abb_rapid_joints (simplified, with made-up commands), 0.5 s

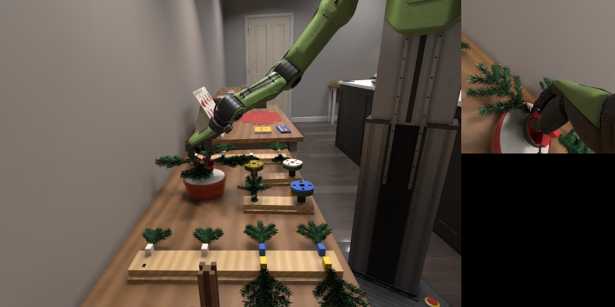R joints -3 39 76 -60 60, 400 -548 854, -11 -13 -99, 55 -83 5, 9, tips 16 34 124, 25 58 126, 7 58 125, -10 43 55. Torso joints 854. Base. Camera 985 59 1170, -73 -60 -32, -62 79 -5
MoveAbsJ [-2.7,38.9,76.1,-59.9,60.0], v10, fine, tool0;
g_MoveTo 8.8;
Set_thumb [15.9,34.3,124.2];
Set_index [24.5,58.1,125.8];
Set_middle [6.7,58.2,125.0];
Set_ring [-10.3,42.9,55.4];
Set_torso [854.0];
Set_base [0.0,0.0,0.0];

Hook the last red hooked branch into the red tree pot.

MoveAbsJ [-2.9,39.0,76.2,-59.4,60.5], v10, fine, tool0;
g_MoveTo 18.9;
Set_thumb [15.7,28.2,124.5];
Set_index [24.3,62.7,125.9];
Set_middle [6.7,63.7,125.2];
Set_ring [-10.3,42.9,55.3];
